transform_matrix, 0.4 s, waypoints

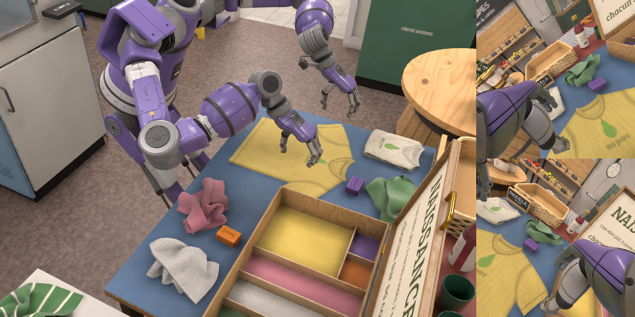R 526 -158 949, -1 0 -100, 100 0 -1, 65, tips 15 6 125, 21 86 125, 4 86 126, -12 87 122. L 558 82 956, -1 0 -100, -100 0 1, 62, tips 15 -9 125, 21 -87 126, 4 -86 126, -12 -87 121. Base. Camera 765 -1006 1699, -33 67 -66, 89 45 0
right matrix: 0.000 1.000 -0.006 0.526 1.000 0.000 -0.001 -0.158 -0.001 -0.006 -1.000 0.949; gripper: 0.065; thumb: 0.015 0.006 0.125; index: 0.021 0.086 0.125; middle: 0.004 0.086 0.126; ring: -0.012 0.087 0.122
left matrix: -0.001 -1.000 -0.005 0.558 -1.000 0.001 0.001 0.082 -0.001 0.005 -1.000 0.956; gripper: 0.062; thumb: 0.015 -0.009 0.125; index: 0.021 -0.087 0.126; middle: 0.004 -0.086 0.126; ring: -0.012 -0.087 0.121
base: 0.000 0.000 0.000

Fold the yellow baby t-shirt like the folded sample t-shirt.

right matrix: 0.000 1.000 0.002 0.571 1.000 0.000 0.000 -0.114 0.000 0.002 -1.000 0.903; gripper: 0.051; thumb: 0.015 0.010 0.125; index: 0.021 0.082 0.125; middle: 0.004 0.082 0.126; ring: -0.012 0.084 0.122
left matrix: 0.000 -1.000 -0.001 0.578 -1.000 0.000 0.000 0.103 0.000 0.001 -1.000 0.904; gripper: 0.053; thumb: 0.015 -0.018 0.125; index: 0.021 -0.081 0.126; middle: 0.004 -0.081 0.126; ring: -0.012 -0.082 0.121
